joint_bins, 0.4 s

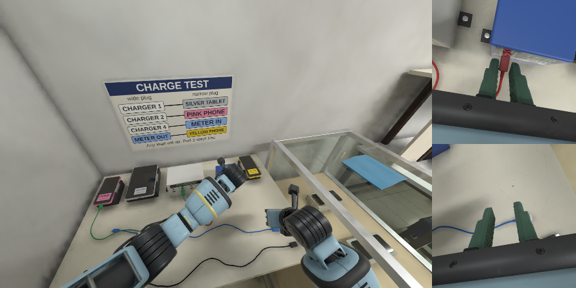R joints 12 21 -21 133 5 -95 30, 396 -211 105, 58 0 -81, 0 -100 0, 29. L joints 51 -13 -46 62 -5 -84 59, 563 -38 59, 51 11 -86, 22 -98 0, 17. Torso joints 512. Base. Camera 108 0 632, 81 0 -59, 0 -100 0

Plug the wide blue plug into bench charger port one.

128 128 128 128 128 128 128 67 128 128 128 127 128 128 128 65 128 128 128 128
